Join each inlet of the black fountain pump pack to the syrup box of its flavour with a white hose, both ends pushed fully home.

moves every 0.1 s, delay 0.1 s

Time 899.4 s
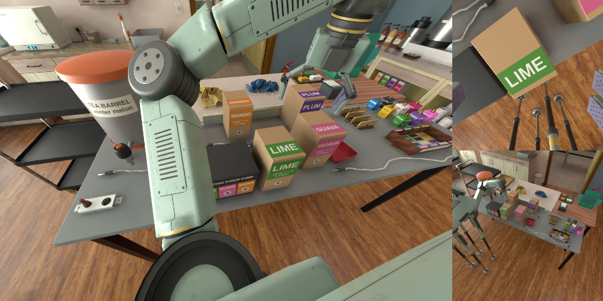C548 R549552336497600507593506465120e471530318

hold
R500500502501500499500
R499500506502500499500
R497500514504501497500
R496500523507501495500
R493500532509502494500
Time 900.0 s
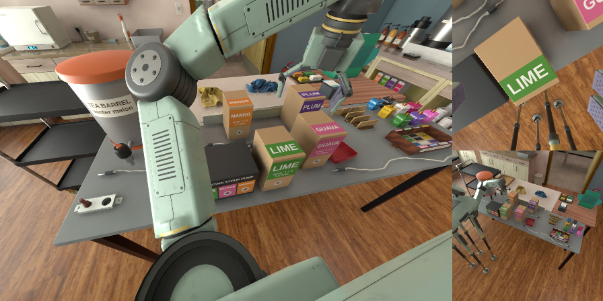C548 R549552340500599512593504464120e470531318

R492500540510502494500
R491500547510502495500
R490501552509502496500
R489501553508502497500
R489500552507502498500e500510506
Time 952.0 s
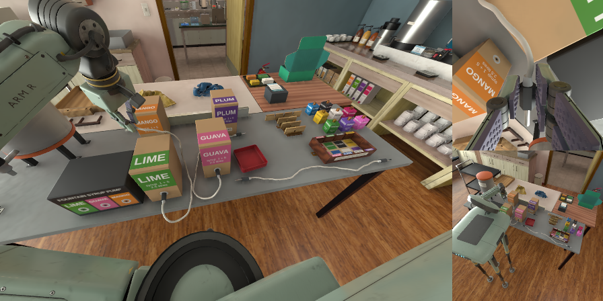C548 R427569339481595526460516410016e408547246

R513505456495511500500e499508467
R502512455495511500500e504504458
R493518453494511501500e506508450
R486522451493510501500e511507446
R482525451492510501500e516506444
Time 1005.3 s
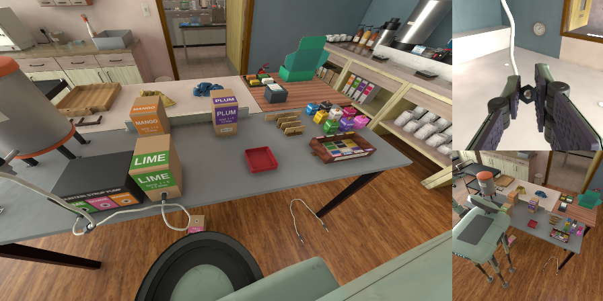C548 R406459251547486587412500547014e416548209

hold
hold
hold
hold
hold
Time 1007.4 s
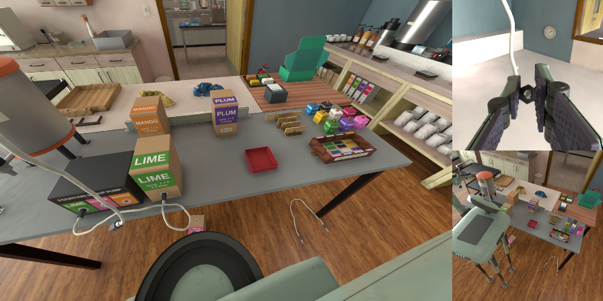C548 R423458257553489584415500553014e412553214

R537499519499505501500e494502516
R538499522499505501500
R541500526498505501500
R543501529498505501500e497497514
R542500532498505501500e498495514
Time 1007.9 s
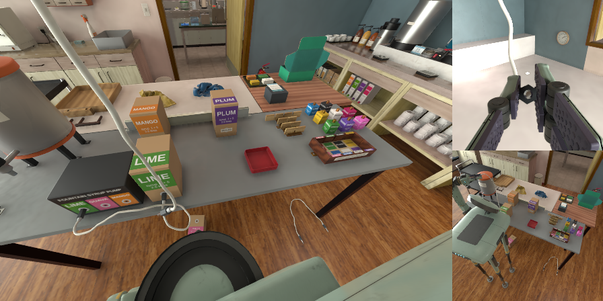C548 R443458268560492580420500560014e409554222

R541500532499504501500e499492514
R540500534499504501500
R540500536499504501500
R538501538498504501500e501488520
R536501539498503501500e503485518
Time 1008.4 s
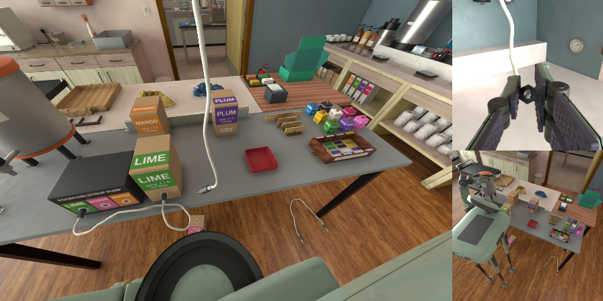C548 R465458286566496575425500566014e408550231

R535501540499503501500e503486520
R535502542499503502500
R534503543499502501500
R534503543499502501500e507484522
R533503541499501501500
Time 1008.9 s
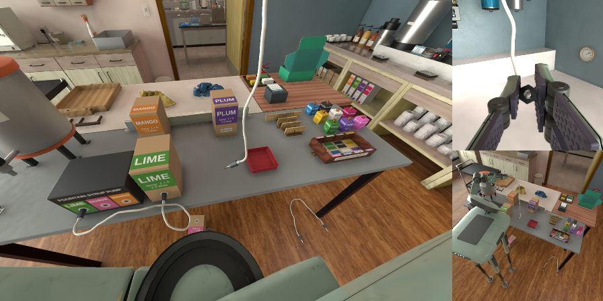C548 R484459308570500571429500570014e410542243

R533504542499501501500
R534505542499501501500
R534505542499501501500e511487534
R535505541499501501500e513488537
R535506541499501501500e515493544
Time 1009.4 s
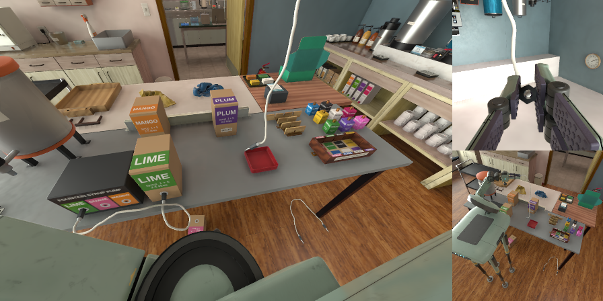C548 R502462330572504569431500572014e416533257

R533507538499501500500e517498550
R531506536499501500500e519503554
R529506532e520505550
R528506530500500501500e522506545
R525506527e521505536
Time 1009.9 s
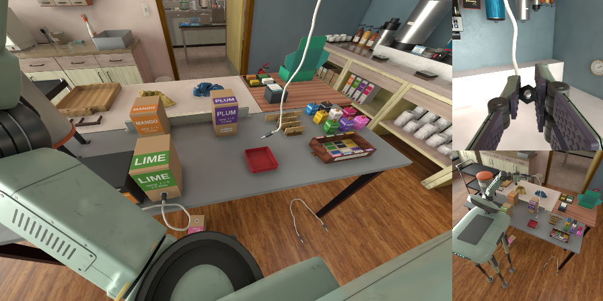C548 R519465350574507567433500574014e425532283

R522505524499500500500e520505531
R520504521e519505528
R518504519500501500500e516503522
R516503516e515504519
R513503514500500500500e515505519
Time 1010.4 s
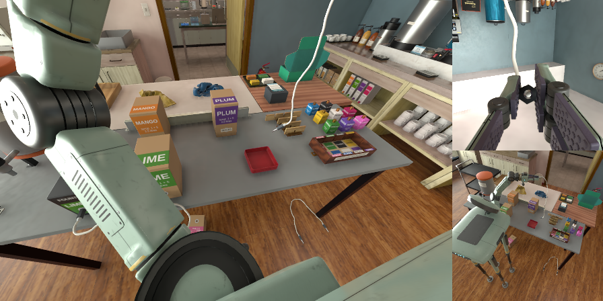C548 R531468362574508567433500574014e435535299

R511503511e512504514
R508502508
R505501505500500500500
R503500503
hold
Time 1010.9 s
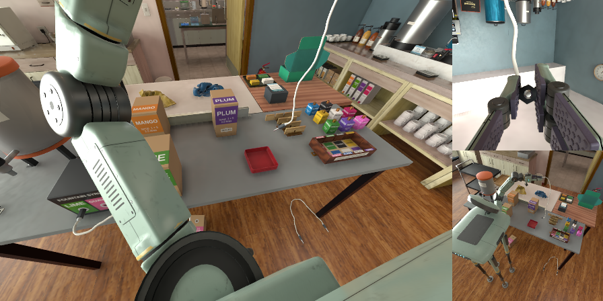C548 R536469368574508566433500574014e441536305

hold
hold
R500500500
hold
hold
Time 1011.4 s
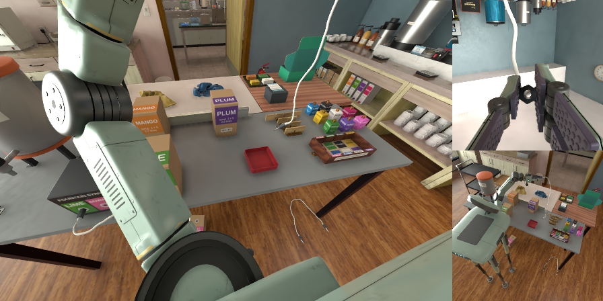C548 R536469368574509566433500575014e441536305

hold
hold
hold
hold
R499501501500501501500
R499501502499502501500
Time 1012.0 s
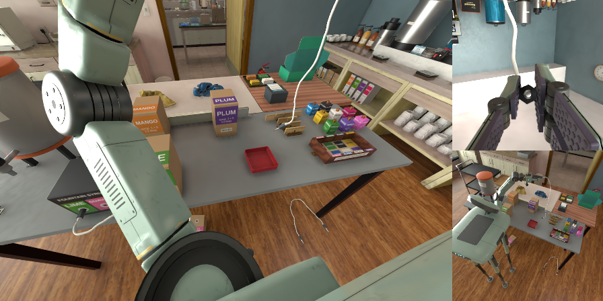C548 R537469368574509566433500575014e441536305

R498502504498503502500
R497504506498504504500
R496506508498506505500
R494507510497508506500
R493509512496510508500
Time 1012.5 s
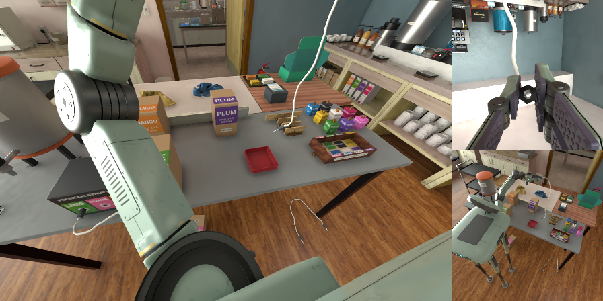C548 R535471371578515561439498579014e444536308

R493510513495511509500
R492511514494513511500
R490512515494513511500
R488514514495512511500
R486515512495511510500
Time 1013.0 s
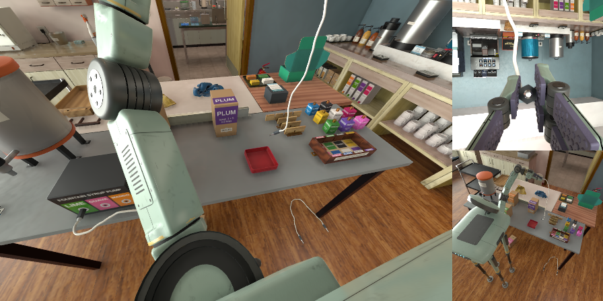C548 R531476378585534540458498591014e455533313

R482516509496509510500
R478518506497508509500
R474520504497506508500
R472522501497505508500
R469524499498503508500
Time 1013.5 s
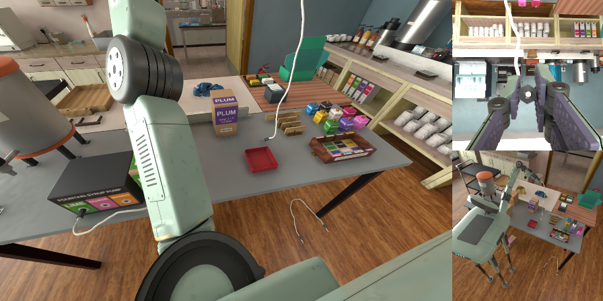C548 R520485382583550523474499597014e465527314

R466525497499502507500e477510496
R464525495500501506500
R463526494500501506500
R463526494500501506500
R463527494499501506500
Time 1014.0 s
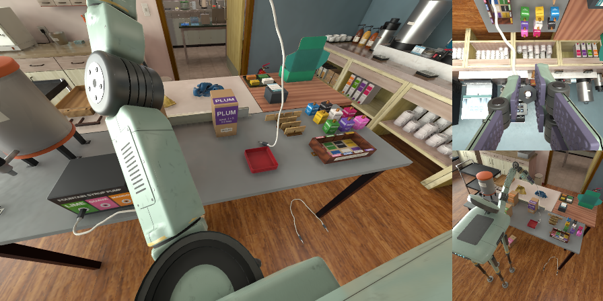C548 R503499380577560520478497597014e454533312

R463527494499500506500
R463527494499500506500
R464528494500501506500
R465529494500501506500e477514490
R466530494499500506500e474510483
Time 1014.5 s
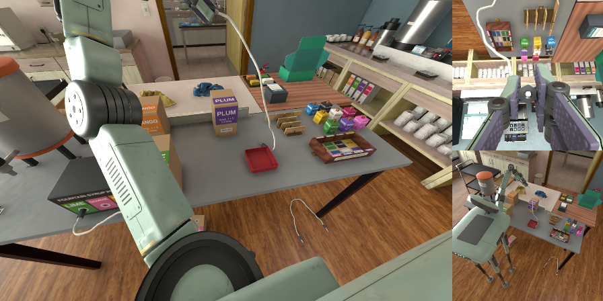C548 R483513377571568519479495598014e441542309

R467529493499500506500e474506478
R467531493499500506500e475507478
R468531494499500506500e478508479
R468532494499500506500e479508479
R469532494499500506500e481506479
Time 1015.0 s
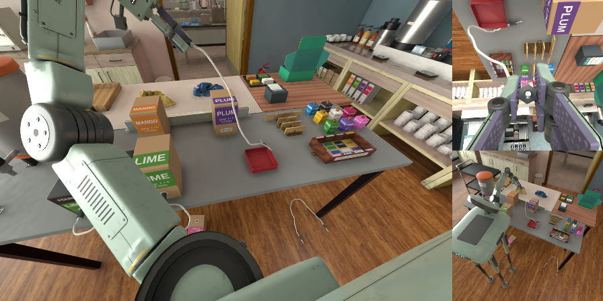C548 R466529374563576518479494598014e427547299

R469533494499499506500e482506478
R468533494500499506500e482507477
R468533493500500506500e484504477
R469532493499500506500e487505480
R469532494499499506500e488509483
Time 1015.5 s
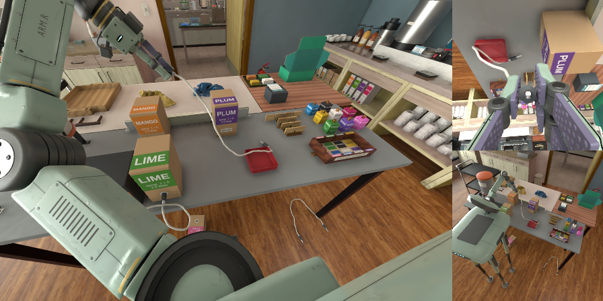C548 R449547370554582518479493598014e418551287

R470532494499499506500e489511486
R471531494499500506500e491505483
R473529494499500506500e493501483
R476523495500500505500e494503487
R479521496500500504500e494507491
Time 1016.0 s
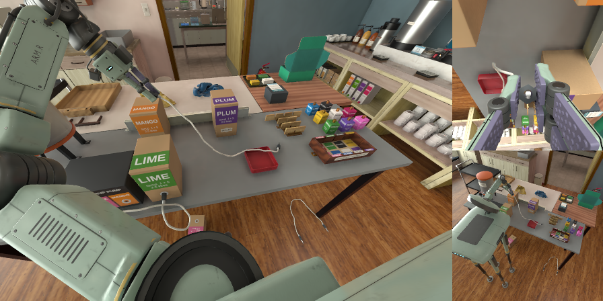C548 R434563367546587517479492598014e412554278

R484516497500500503500e496505494
R488514498500499503500
R491509498
R495505499500500501500
hold
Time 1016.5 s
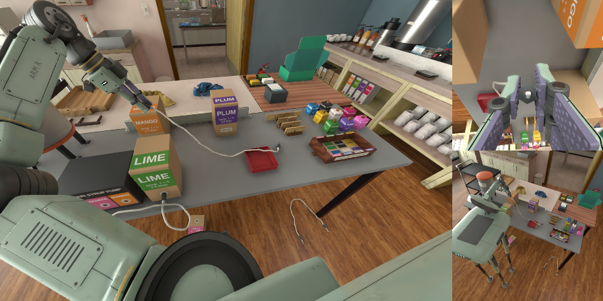C548 R426571365540590517479491597014e410556274

hold
hold
hold
hold
R498503500500500501500
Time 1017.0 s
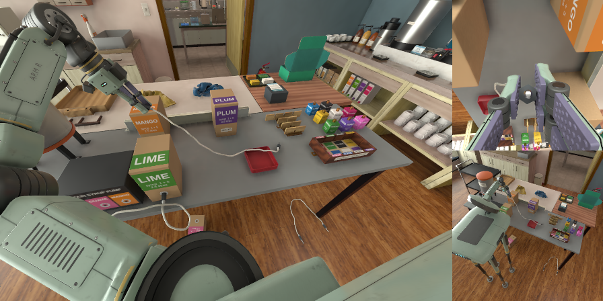C548 R425572365540590517480491597014e410557274

R495507499
R492514498499500501500
R488521497499500502500
R484530497500500503500
R480535496500499504500e493514488
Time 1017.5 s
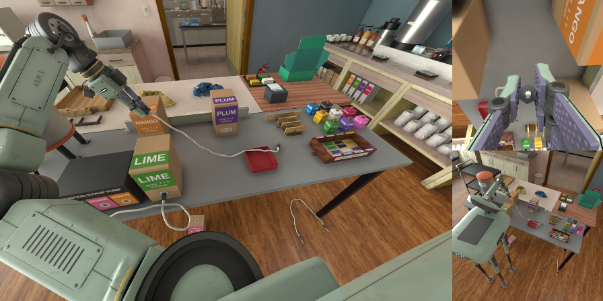C548 R422578364538591516480491598014e409560273

R478538495500499504500e493514488
R478537495500500504500e494515489
R478539496500500504500e495518491
R478539496499499504500e496517492
R479537496499499503500e497515494
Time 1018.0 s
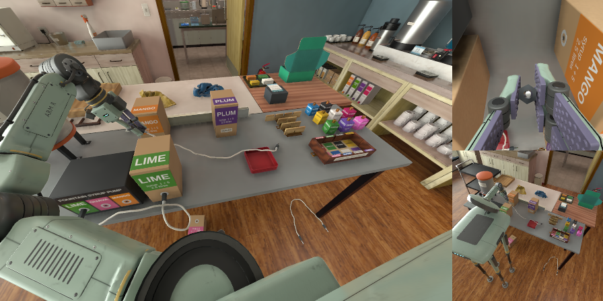C548 R411598362532593516480490597014e406569268

R481535496499500503500
R482533496499500503500
R484531496498500502500
R485529496497500501500
R486528497498500501500e500509500
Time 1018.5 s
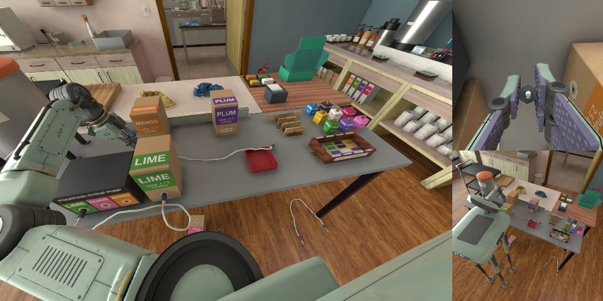C548 R401616360528595514480492598014e405577266

R488524498498499502500
R490519498
R494513499499500501500
R496508499
R498504499
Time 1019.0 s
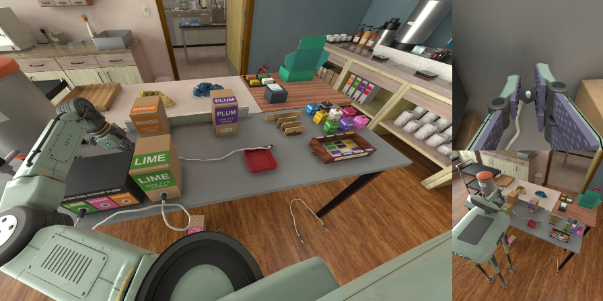C548 R396627359526596511479495598014e405581266

hold
hold
hold
R499502500500500500516
R499505500
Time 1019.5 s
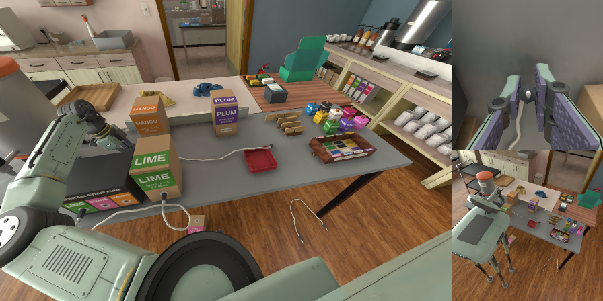C548 R395628359526596511479495598015e405581266

hold
hold
R501500500
hold
hold
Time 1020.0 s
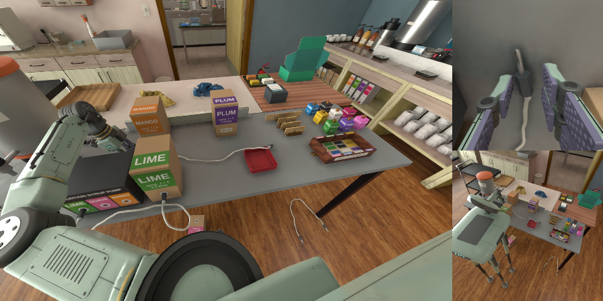C548 R395630359526596511479495598031e405582266

hold
R500496501499500501500
R499491501498499503500
R499484501497497506500
R500480501496496508500e501478505
R501480501495492508500
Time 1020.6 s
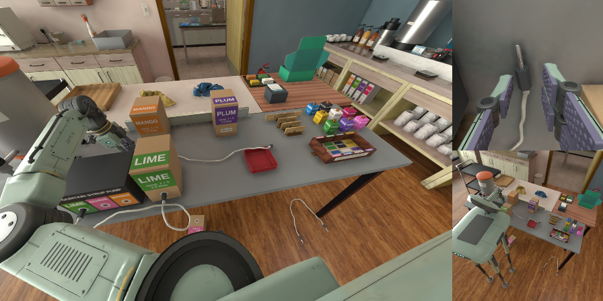C548 R395625359520598508477497597031e405579267

R502482500495488508500
R503486498496485507500
R504487497496483506500
R503489497496483506500
R503490497496484505500
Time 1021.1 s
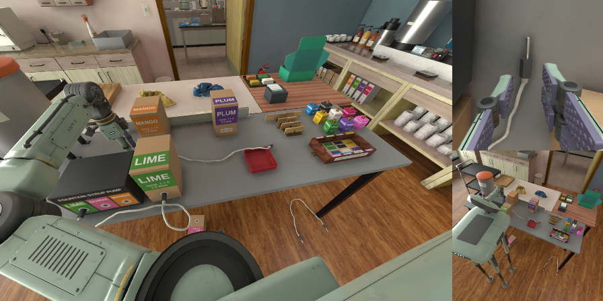C548 R396617358506600503454500589031e406570268

R503493498498488504500e501490501
R502495499499491503500e501492500
R501497499499491501500e501495501
R501500500499489500500
R500500500500482500500
